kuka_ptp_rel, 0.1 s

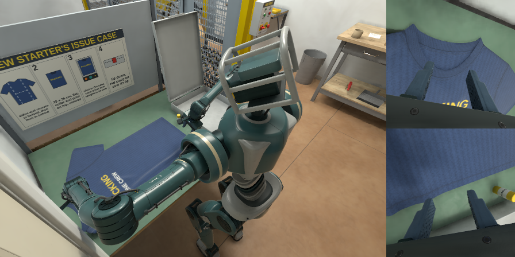R joints 93 13 -105 112 -114 78 7, 398 19 97, 35 4 -94, 93 12 35, 50. L joints 42 112 -73 101 93 -39 93, 308 632 97, 33 17 -93, 93 12 35, 50. Torso joints 386. Base. Camera -257 502 907, 56 -44 -70, -61 -79 2

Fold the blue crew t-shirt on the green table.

R: PTP_REL {A1 0.20, A2 -0.12, A3 0.06, A4 -3.48, A5 2.08, A6 -1.63, A7 -3.39}
L: PTP_REL {A1 -2.79, A2 -2.86, A3 4.72, A4 -2.84, A5 -0.36, A6 -3.11, A7 0.11}
SET_torso({t1 -1.4})
